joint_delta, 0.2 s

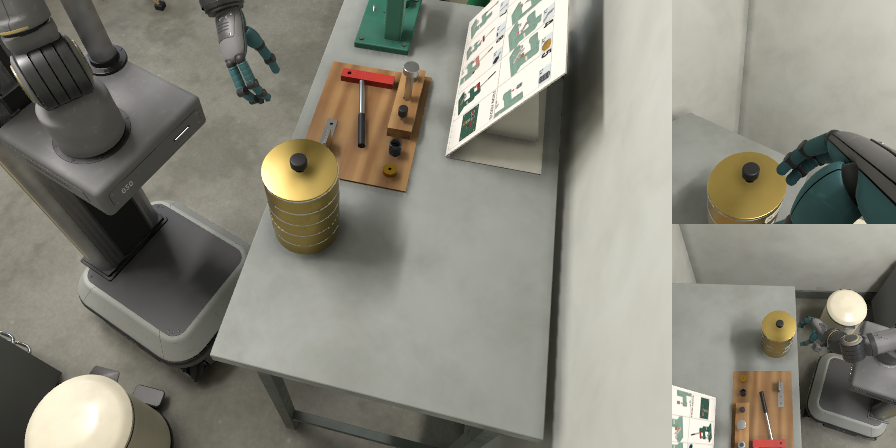R joints 22 -20 56 119 148 -58 -50, 411 142 287, 50 18 -85, 34 -94 1, 49, tips 12 9 105, 18 70 105, 4 71 105. Torso joints 524. Base. Camera 836 -308 882, -29 42 -86, 84 54 -2

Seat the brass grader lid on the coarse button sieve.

done
